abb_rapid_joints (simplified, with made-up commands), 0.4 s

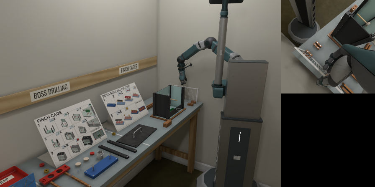R joints -54 53 72 61 -109, 428 441 190, 52 -25 -82, -81 18 -57, 20, tips 15 7 125, 20 42 116, 5 43 114. Torso joints 740. Base. Camera -1756 293 798, 92 25 -31, 26 -97 -2
MoveAbsJ [-53.8,53.0,72.4,61.4,-109.4], v10, fine, tool0;
g_MoveTo 20.4;
Set_thumb [15.1,7.1,124.6];
Set_index [20.4,41.9,116.3];
Set_middle [4.8,43.0,114.1];
Set_torso [740.2];
Set_base [0.0,0.0,0.0];

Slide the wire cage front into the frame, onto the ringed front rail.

MoveAbsJ [-52.9,58.5,69.7,59.2,-110.3], v150, fine, tool0;
g_MoveTo 20.8;
Set_thumb [15.2,7.0,124.5];
Set_index [20.4,41.8,116.5];
Set_middle [5.2,42.6,114.3];
Set_base [0.1,0.0,0.0];
